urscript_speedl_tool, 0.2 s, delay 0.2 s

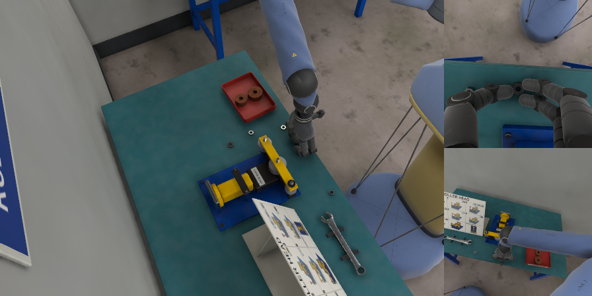R 180 1178 693, 0 100 0, 41 0 -91, 12, tips 0 -20 159, 15 16 160, -15 13 160. Base. Camera 1182, -7 86 51, 100 8 0

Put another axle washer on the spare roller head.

speedl(in_tool([-0.016, 0.008, -0.112, 0.00, 0.00, 0.00]), a=5)
rq_move(255)
set_thumb([0.000, 0.000, 0.000])
set_index([0.000, -0.008, -0.003])
set_middle([0.000, 0.000, 0.000])
set_base([0.000, 0.000, 0.00])
